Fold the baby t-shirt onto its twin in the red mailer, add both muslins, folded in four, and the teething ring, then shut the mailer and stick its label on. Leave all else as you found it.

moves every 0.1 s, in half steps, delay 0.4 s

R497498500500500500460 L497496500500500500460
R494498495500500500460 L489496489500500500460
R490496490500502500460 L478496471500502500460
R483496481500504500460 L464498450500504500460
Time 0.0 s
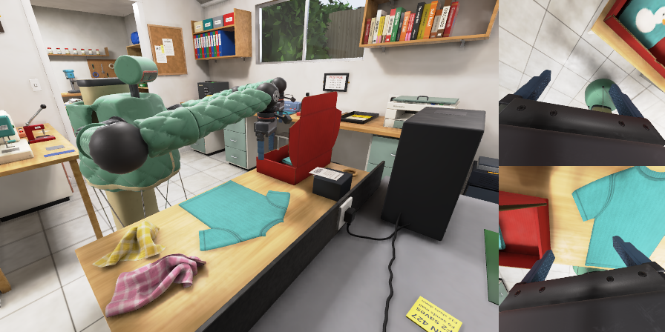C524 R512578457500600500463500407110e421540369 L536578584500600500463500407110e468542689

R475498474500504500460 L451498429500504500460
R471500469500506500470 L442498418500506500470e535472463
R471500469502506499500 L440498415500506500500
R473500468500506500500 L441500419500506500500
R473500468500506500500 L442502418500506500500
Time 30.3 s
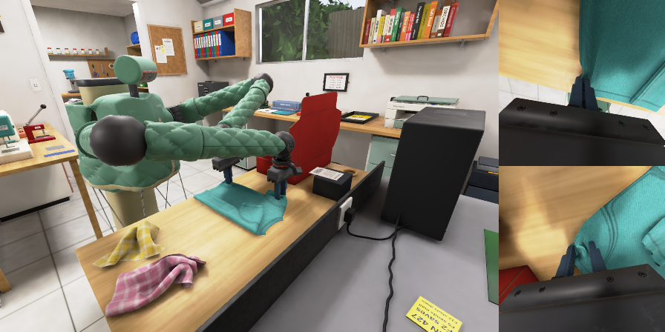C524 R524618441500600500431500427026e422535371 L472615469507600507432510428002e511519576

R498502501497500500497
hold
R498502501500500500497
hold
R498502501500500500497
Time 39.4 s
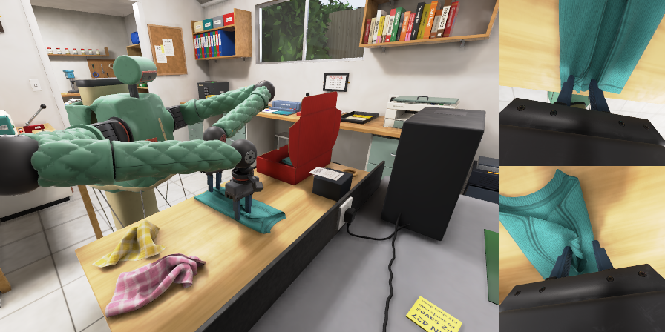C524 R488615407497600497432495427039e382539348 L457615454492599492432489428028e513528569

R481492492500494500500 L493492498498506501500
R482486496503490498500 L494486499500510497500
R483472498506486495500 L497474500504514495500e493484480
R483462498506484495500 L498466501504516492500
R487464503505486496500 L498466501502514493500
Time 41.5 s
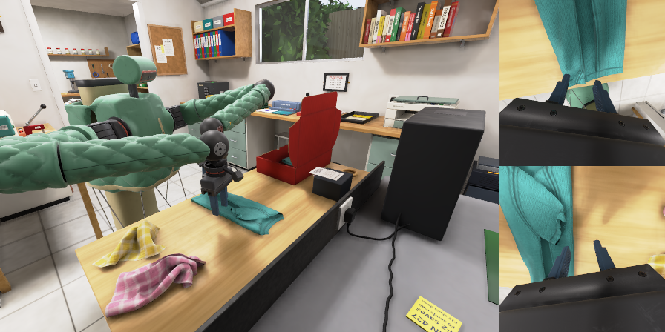C524 R470606404502600501463502407043e361541342 L456607453493599493409491459044e513527569

R468496527500468497500 L503498508499534498500e506520501
R467498530500468497500 L505498506499534498500e506518505
R467498533500468497500 L505498506496534498500e504520502
R466498538500468497500 L505498506496534498500e504518502
R464500542500466497500 L504500505498534497500
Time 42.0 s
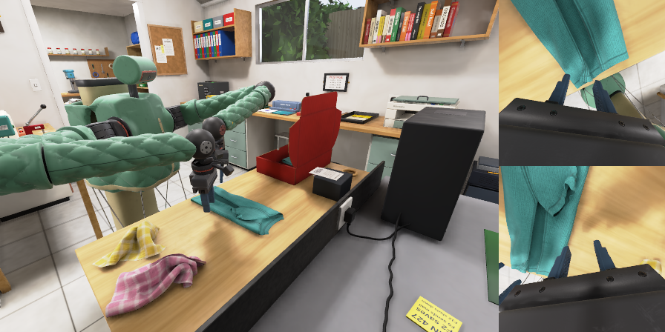C524 R461606408503600503491503400043e353542340 L458607455493600493401493490044e513529572

R466502541500466497500 L504502505498534497500
R467504543500466497500 L502504503498534497500
R470504543500468497500 L502502503498534497500
R475504539500468497500 L502502503498534497500
R480504536500468497500 L502504503498532497500
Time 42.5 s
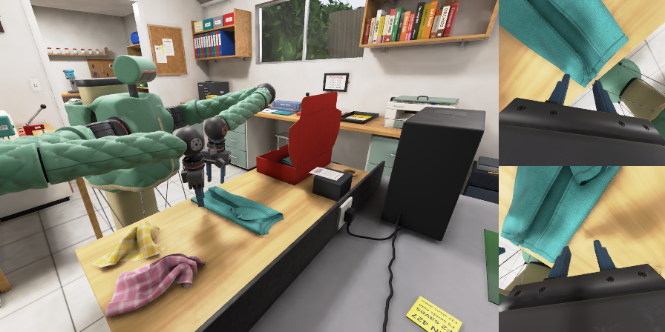C524 R452606418505600505521503402043e349543340 L460607456493599493402495521044e514532573

R484506535499472498500e516496501 L500506503499528498500
R488506534499480498500 L498506501499520498500
R494508532500486500500 L498508501500514497500
R497510530500488500500 L498508501500512497500e499506486
R500510523500490500500 L497508500500510497500
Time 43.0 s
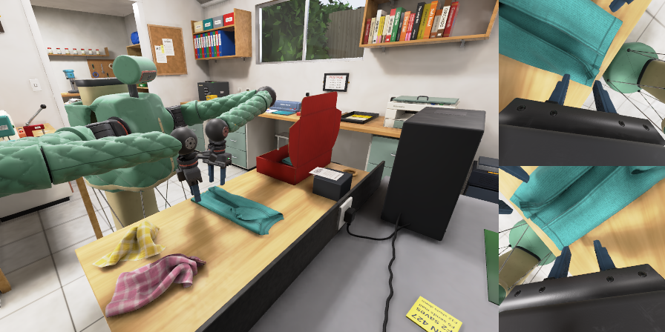C524 R446608427506600506549502413043e350544340 L461609456493600493413498550044e515536574

R501508517500494500500 L497504500499506498500
R501502512 L497502502500504500500
hold
hold
R498498501 L498496501
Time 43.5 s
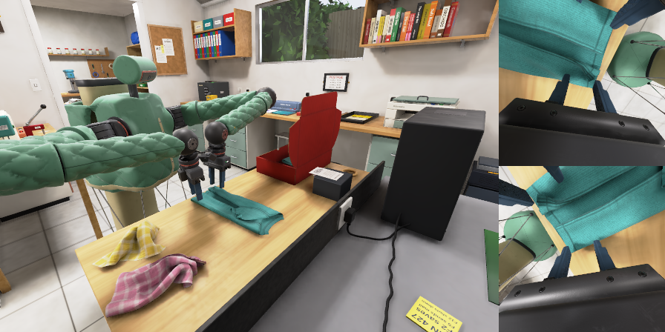C524 R445611434506600507559502419043e355543340 L460612456494600494420499560044e515537572

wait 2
R498502501 L500502503
R500508503 L500508503
R500512503 L498514501
R500514503 L498516501
R498514501 L498514501
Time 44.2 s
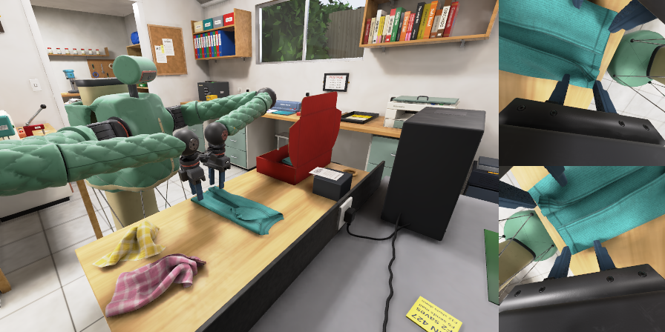C524 R445612435506600507559502420043e357543341 L460612456494600494421499561044e515538572

R498512501 L500512503
R500510503 L500510503
R498508504 L498508504
R500504503 L497506502
R498502501
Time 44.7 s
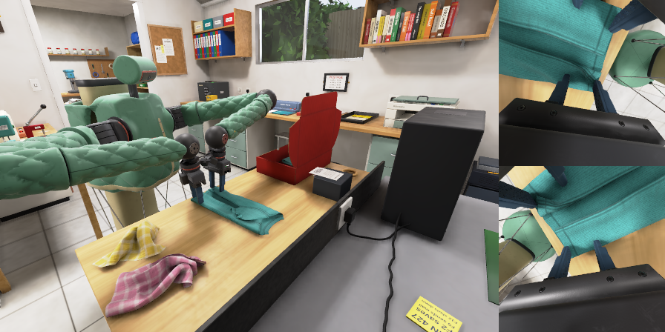C524 R445615435505600507559502420043e357545340 L460616455494600494421499561044e516540572

R498502501
hold
hold
R500502503499498498497 L500502503500500500497
L500502503500500500496
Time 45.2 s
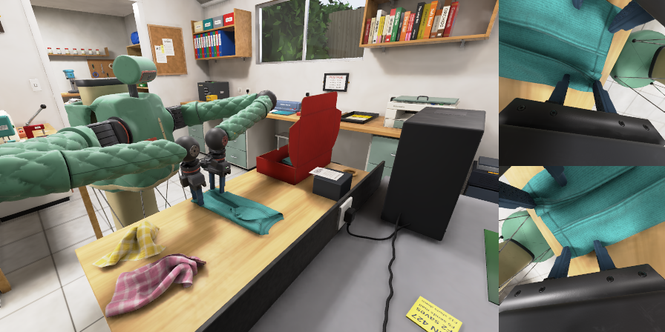C524 R445617435506600507559502420043e357546340 L460617456494600494421499561044e516541571

hold
R498502501500500500496 L500504503500500500497
hold
R498502501500500500497 L498502501500500500497
hold
R501502502497500500497 L498504504500500500497
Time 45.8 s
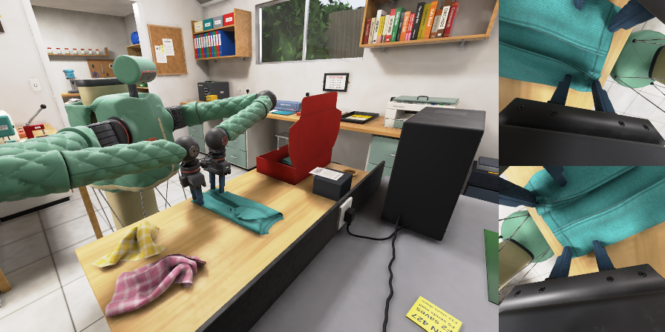C524 R445617435506600507560502420040e357546340 L460617456494600494421499561038e516541571

hold
R500502503500500500497 L500502503500500500497
R498502501500500500500
R498502501499500498497 L498504501500500500497
hold
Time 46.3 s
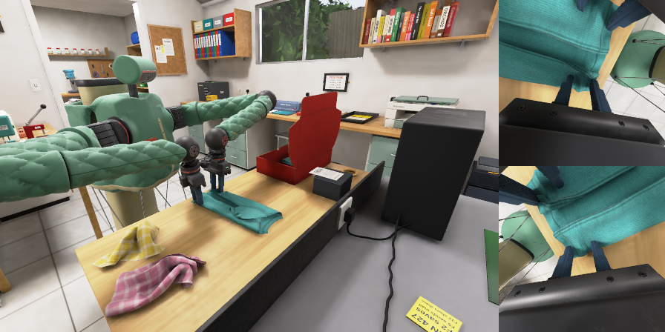C524 R445617435506600507560502420034e357546340 L460617456494600494421499561032e516541571

R500502503500500500497 L498502504500500500497
hold
R501502502499500498497 L498504501500500500497
hold
R498502501500500500497 L500502503500500500497
